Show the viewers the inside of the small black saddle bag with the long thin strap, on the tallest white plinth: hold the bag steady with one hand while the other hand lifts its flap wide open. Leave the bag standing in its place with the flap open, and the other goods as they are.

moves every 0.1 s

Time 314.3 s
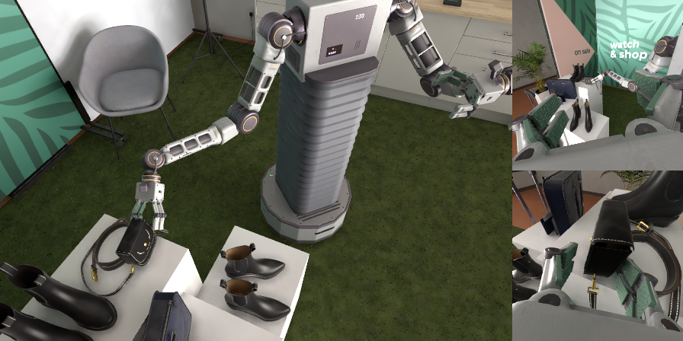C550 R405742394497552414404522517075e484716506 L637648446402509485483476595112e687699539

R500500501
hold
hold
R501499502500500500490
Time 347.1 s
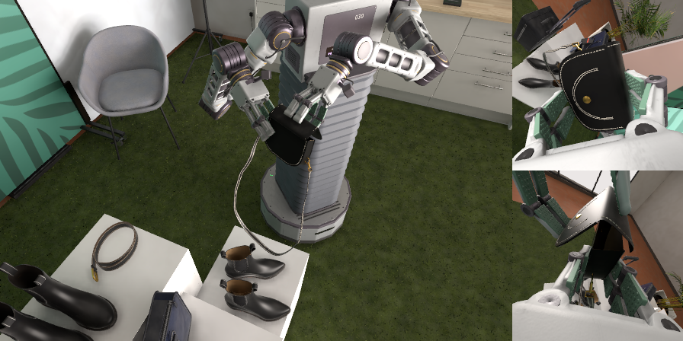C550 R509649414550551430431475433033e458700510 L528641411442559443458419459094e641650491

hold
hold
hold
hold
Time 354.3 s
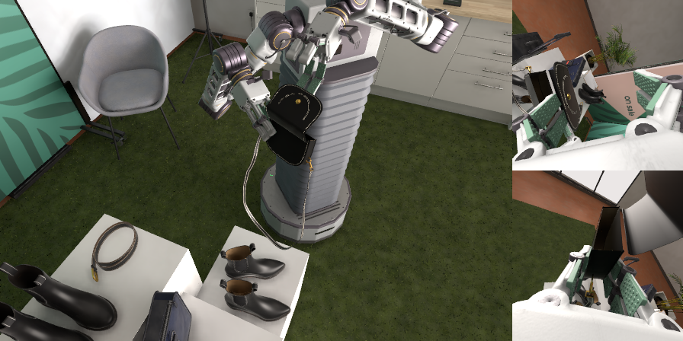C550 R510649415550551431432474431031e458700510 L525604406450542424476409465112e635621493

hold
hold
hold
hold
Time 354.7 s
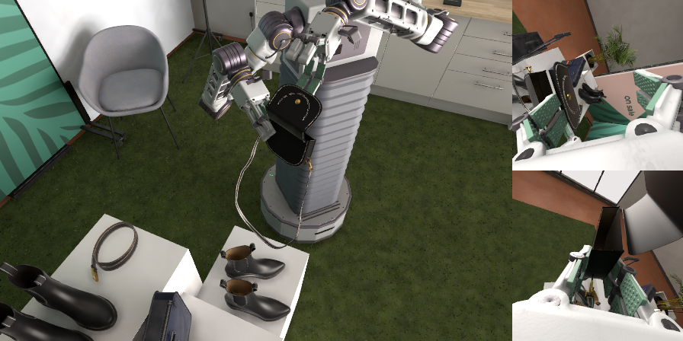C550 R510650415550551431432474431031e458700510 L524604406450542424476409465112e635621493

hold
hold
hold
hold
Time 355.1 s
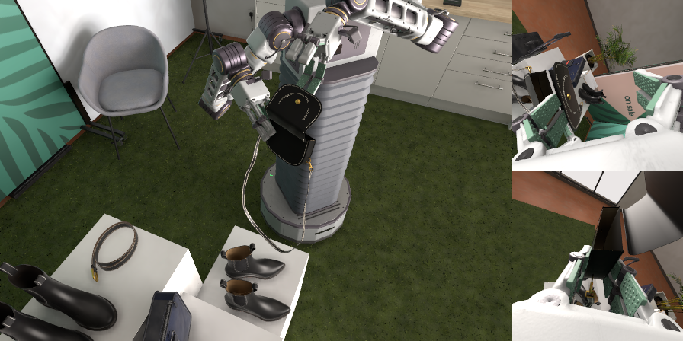C550 R510650415550551431432474431031e458700510 L525604406450542424476409465112e635621493

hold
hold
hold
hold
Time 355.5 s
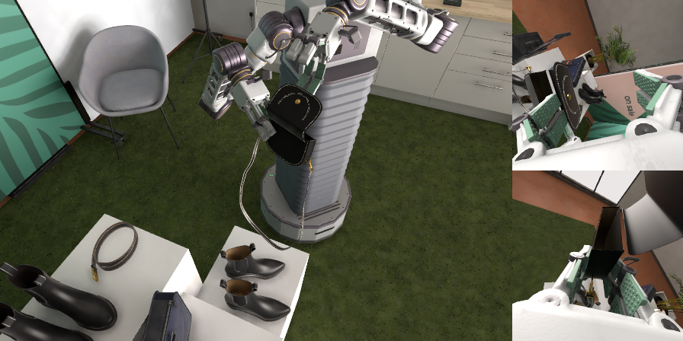C550 R510650415550551431432474431031e458700510 L525604406450542424476409465112e635621493

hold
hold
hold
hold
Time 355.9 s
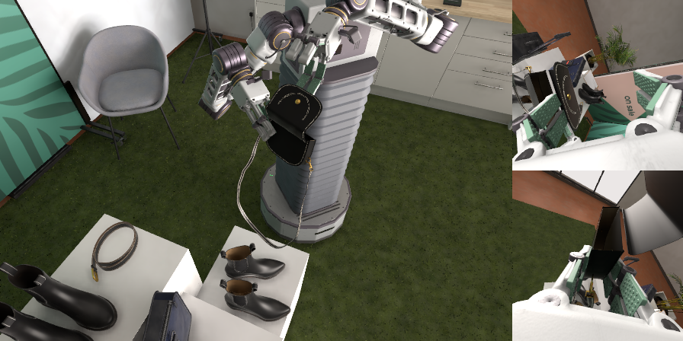C550 R510650415550551431432474431031e458700510 L525604406450542424476409465112e635621493

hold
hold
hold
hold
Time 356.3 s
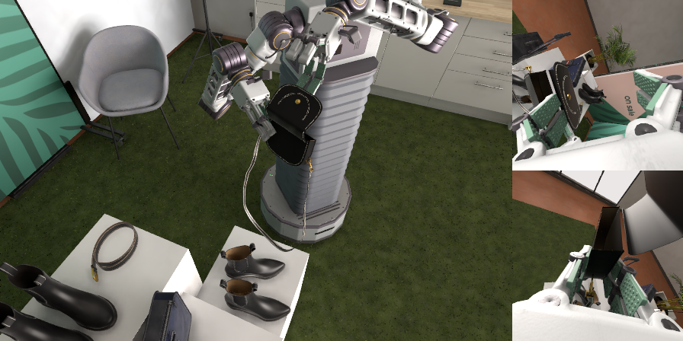C550 R510650415550551431432474431031e458700510 L525604406450542424476409465112e635621493

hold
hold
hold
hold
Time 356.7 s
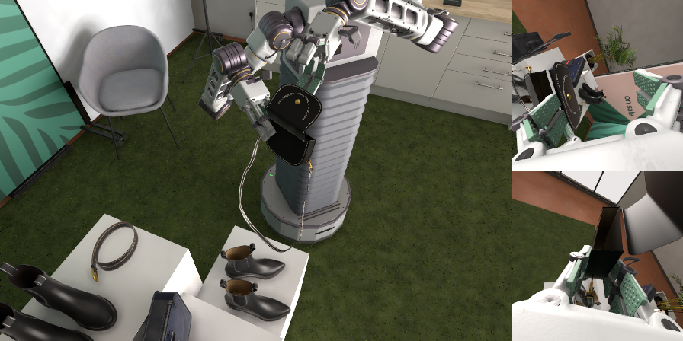C550 R510650415550551431432474431031e458700510 L525604406450542424476409465112e635621493

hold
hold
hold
R496498503500501499500 L505500515
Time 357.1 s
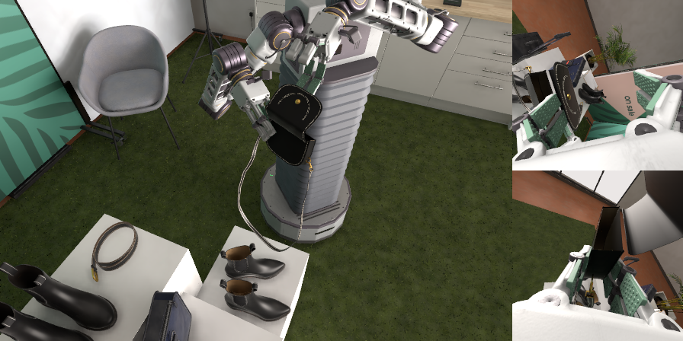C550 R510650415550551431432474431031e458700510 L525604406450542424476409465112e635621493

R490497504501503498500 L509498528
R482495505501505497500 L513497541
R476493506501507496500 L516496549
R467491507502509494500 L518496552
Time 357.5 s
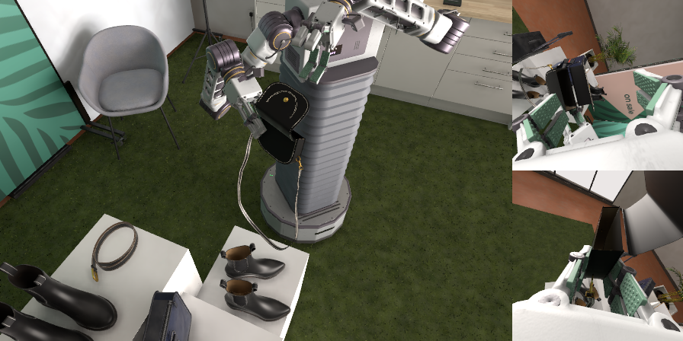C550 R504648415548551429428477435031e458701511 L528603417450542424477409465112e645622493

R460489507503511492500 L520497551
R454488507503513491500 L521498550
R450488508504514491500 L524497549
R449487508504514491500 L527497547
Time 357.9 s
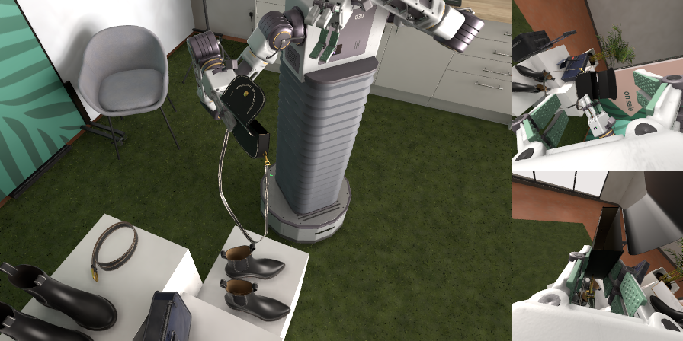C550 R487644418542549424416489447031e459702512 L537601438450542424477409465112e657623495

R449486508504514491500 L529498546500501499500
R449486509504514491500 L530498546e526498509
R448487508504514492500 L530498545e526497510
R448487507503514492500 L528498542
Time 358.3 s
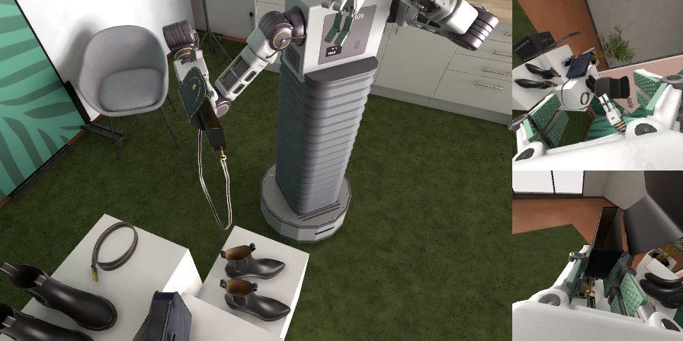C550 R462638422532550420406506467031e456699511 L551599458449541424476409466112e669623498

R448487506503514492500e483483504 L524499536
R449486503503513493500e480479505 L517500526
R449486501502511494500e482479500 L511500518
R448487498501510495500 L506500510
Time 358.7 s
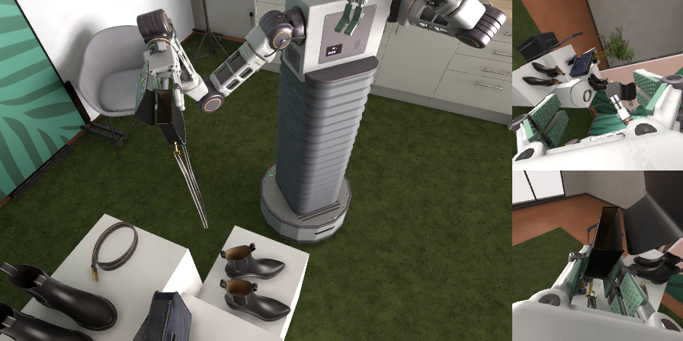C550 R440633423522551417403517484031e450692512 L558599470449542425476409466112e675623501

R449487495501510496500
R450486491501509498500 L501501502500501500500
R450486490500508499500
R450487489499507500500
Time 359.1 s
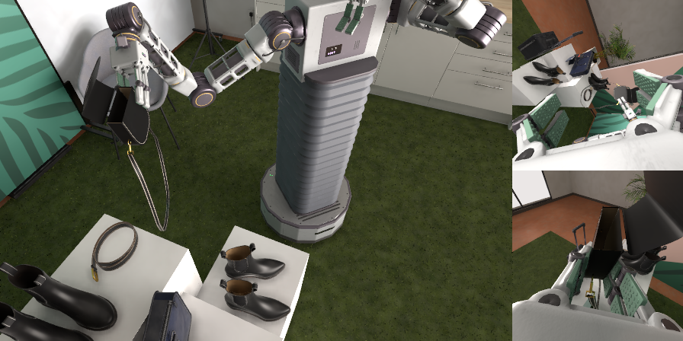C550 R421629420516552416403522495031e444682509 L558599470449542425476409466112e676624501

R451487488499506500500
R450487487499506501500
R450489487499506501500
R450491487499506501500
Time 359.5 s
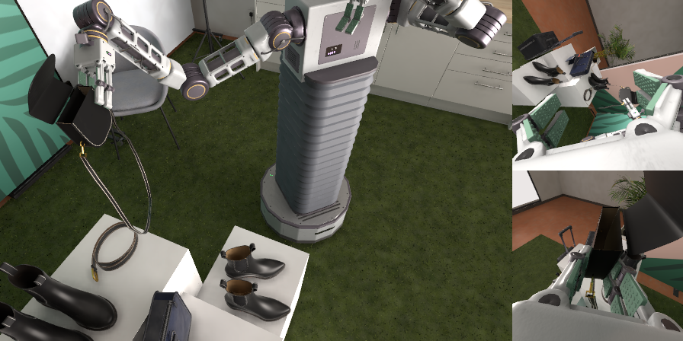C550 R397624414509552415403523504031e439671505 L559599470449542425476409466112e676624501

R450494488499505501500
R451496489499505501500
R453498491499506501500
R458500493499505501500
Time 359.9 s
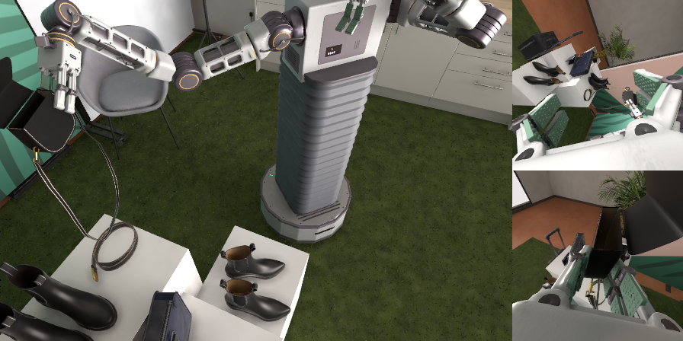C550 R378623409505552415403524509031e436657502 L558599470449542425476409466112e676624501

R462502495499504501500
R468502496499504501500
R473502497499504502500
R479501498500503502500
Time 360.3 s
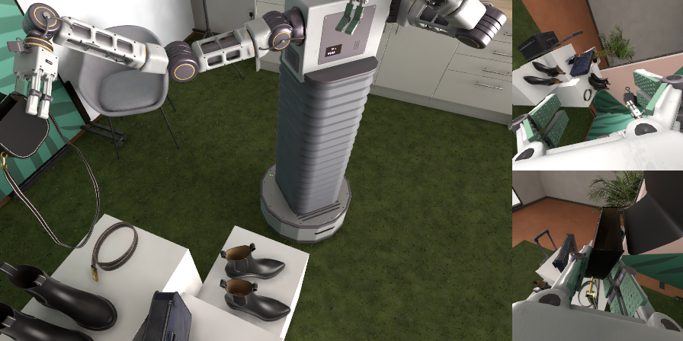C550 R362624406499552414404523515031e435647500 L558599470449542425476409466112e676624501

R483501499500502501500
R489500500
R494500501499501501500
R498499502
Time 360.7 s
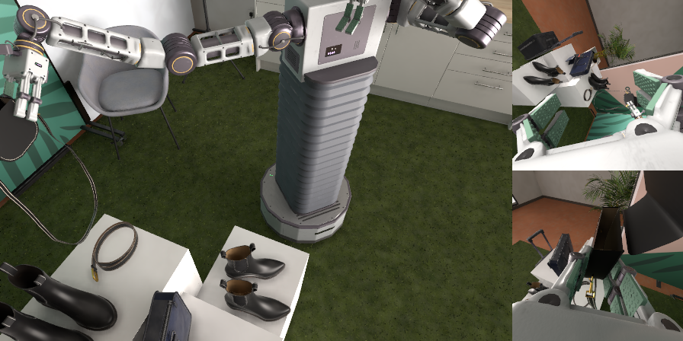C550 R356625405498552415404523516031e436640499 L559599470449542425476409466112e676624501

hold
hold
hold
hold
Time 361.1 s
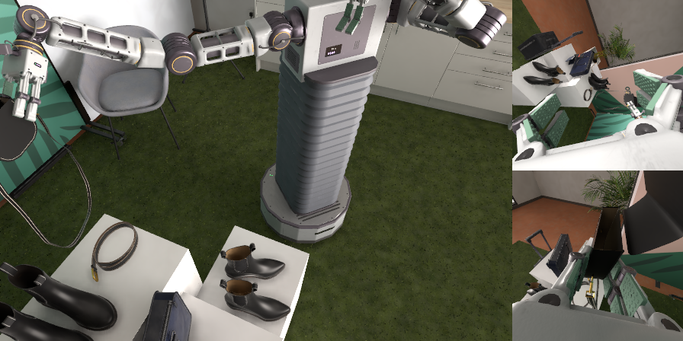C550 R355625405497552415404522517031e436640499 L559599470449542425476409466112e676624502

hold
R503499502
R504499502
hold
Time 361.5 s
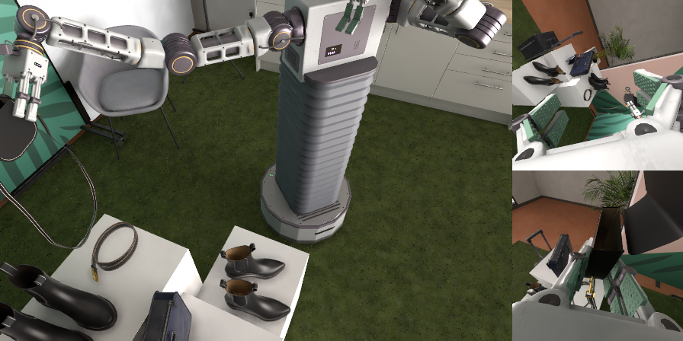C550 R356625405497552415404522517031e436640499 L559599470449542425476409466112e676624501

hold
hold
hold
hold
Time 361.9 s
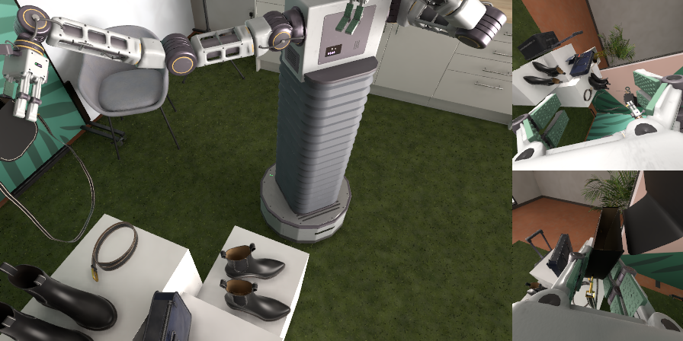C550 R356625405497552415404522517031e436640499 L559599470449542425476409466112e676624501

hold
hold
hold
hold
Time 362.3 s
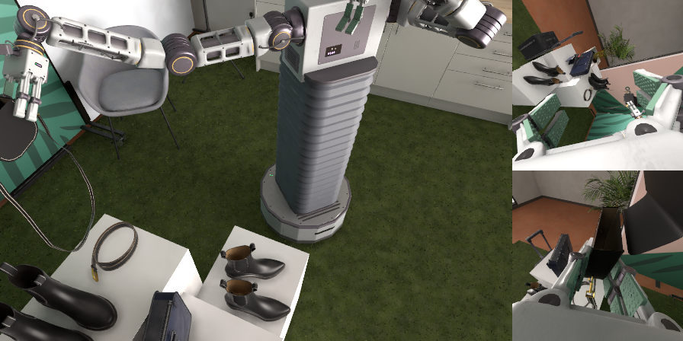C550 R356625405497552415404522517031e436640499 L559599470449542425476409466112e676624501

hold
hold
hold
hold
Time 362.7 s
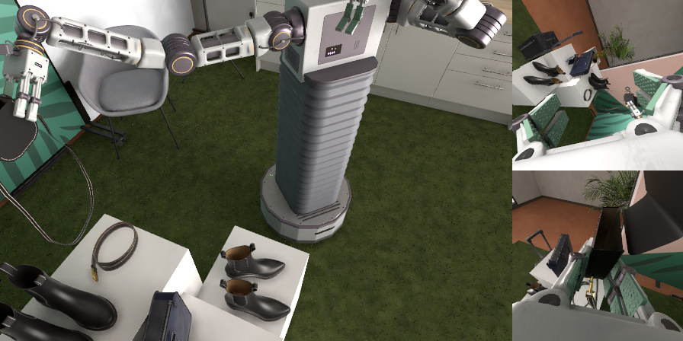C550 R356625405497552415404522517031e436640499 L559599470449542425476409466112e676624501

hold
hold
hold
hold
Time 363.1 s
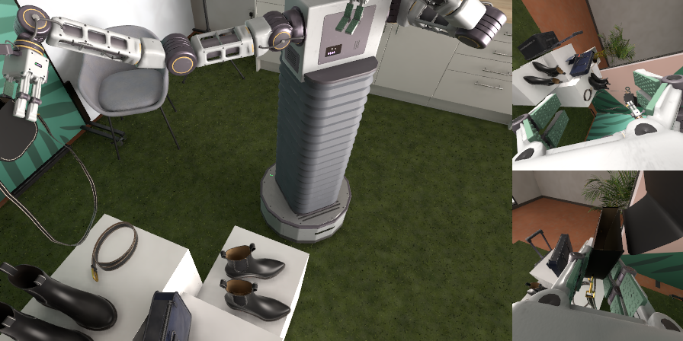C550 R356625405497552415404522517031e436640499 L559599470449542425476409466112e676624501

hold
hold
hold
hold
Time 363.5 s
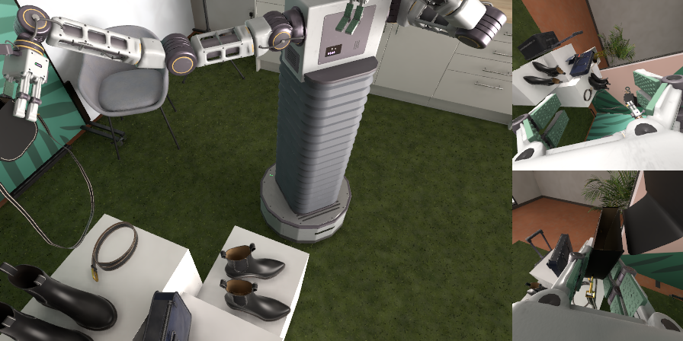C550 R356625405497552415404522517031e436640499 L559599470449542425476409466112e676624501

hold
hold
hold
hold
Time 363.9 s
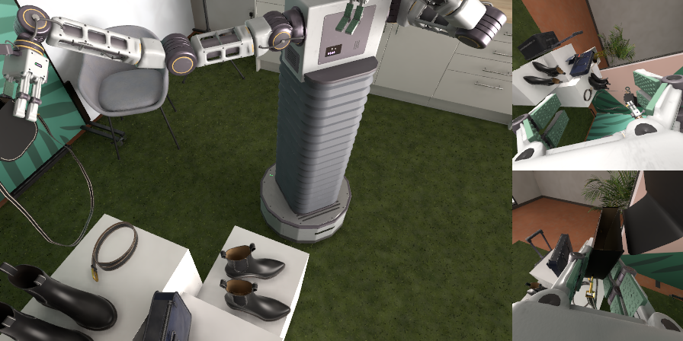C550 R356625405497552415404522517031e436640499 L559599470449542425476409466112e676624501

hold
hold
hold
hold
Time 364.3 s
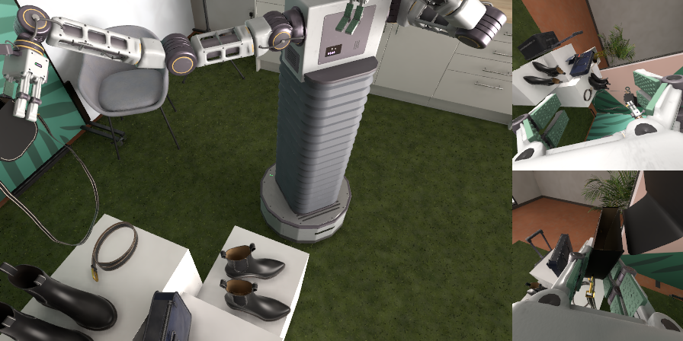C550 R356625405497552415404522517031e436640499 L559599470449542425476409466112e676624501

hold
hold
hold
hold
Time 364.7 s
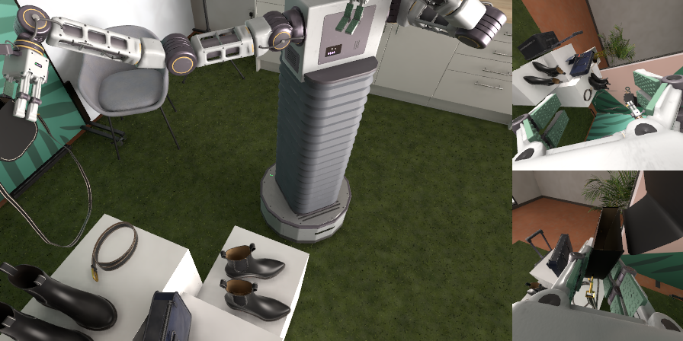C550 R356625405497552415404522517031e436640499 L559599470449542425476409466112e676624501

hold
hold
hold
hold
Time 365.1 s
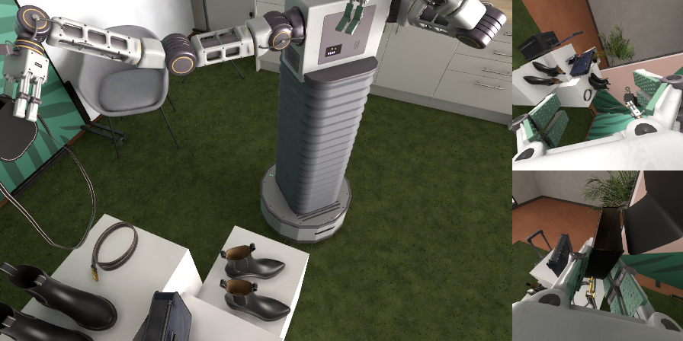C550 R356625405497552415404522517031e436640499 L559599470449542425476409466112e676624501

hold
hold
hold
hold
